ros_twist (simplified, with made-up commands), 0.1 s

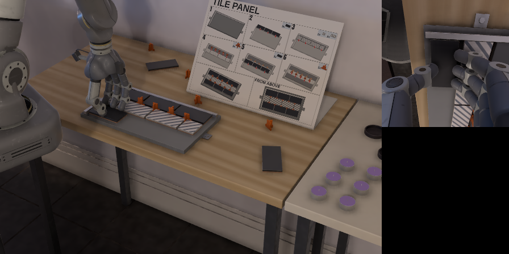R 392 149 43, 0 0 -100, 93 37 0, 25, tips 0 -25 176, 30 23 178, 0 23 178, -30 23 178. Base. Camera -239 -1129 906, 49 67 -56, 80 -60 -2

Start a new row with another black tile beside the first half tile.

twist: {linear: {x: 0.000, y: 0.000, z: -0.005}, angular: {x: 0.00, y: 0.00, z: 0.00}}
gripper: {position: 0.028}
thumb: {thumb_x: 0.000, thumb_y: -0.050, thumb_z: 0.015}
index: {index_x: 0.000, index_y: 0.035, index_z: 0.005}
middle: {middle_x: 0.000, middle_y: 0.030, middle_z: 0.005}
ring: {ring_x: 0.000, ring_y: 0.035, ring_z: 0.005}
cmd_vel: {linear: {x: 0.000, y: 0.000}, angular: {z: 0.00}}
